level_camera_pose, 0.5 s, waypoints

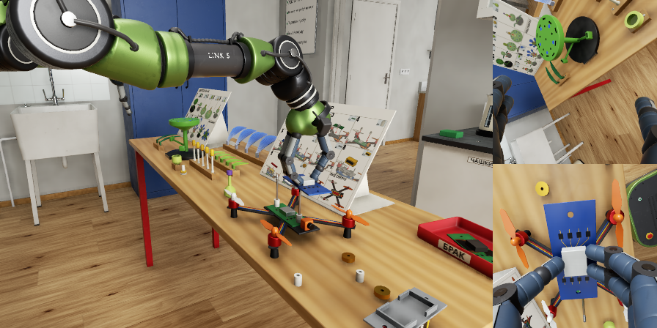R 121 210 647, 0 100 0, -96 0 -30, 22, tips 0 -20 145, 12 19 146, -12 19 146. L -389 83 1196, 21 70 68, -21 72 -66, 126, tips 0 75 145, 12 -74 147, -12 -74 147. Base. Camera 1148, 0 27 96, 100 1 0
R530552412500600500404500470022t500500500i500500500m500500500 L403521549521570568479572434126t500500500i500500500m500500500 B500500500

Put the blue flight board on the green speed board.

R527554425499600500409499458007t500506498i500495499m500496499
